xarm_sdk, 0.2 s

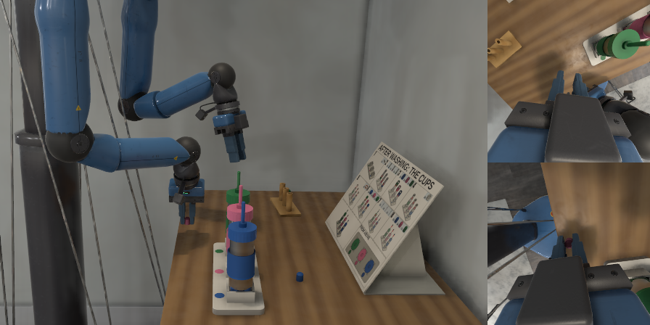R 238 86 52, -6 28 -96, 97 22 0, 16. L 370 125 232, 24 -8 -97, -42 -91 -3, 21. Base. Camera 607 -1188 586, -16 95 -27, 98 17 3
right.set_servo_cartesian([238.1, 85.8, 51.8, 180.0, -17.0, 103.0])
right.set_gripper_position(144)
left.set_servo_cartesian([369.5, 125.3, 232.5, -178.1, -14.4, -25.6])
left.set_gripper_position(188)
base.move(0.0, 0.0, 0.0)

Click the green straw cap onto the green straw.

right.set_servo_cartesian([238.2, 85.8, 52.3, 180.0, -17.0, 103.0])
right.set_gripper_position(72)
left.set_servo_cartesian([369.6, 125.4, 232.4, -178.1, -14.4, -25.6])
base.move(-0.1, 0.0, 0.0)
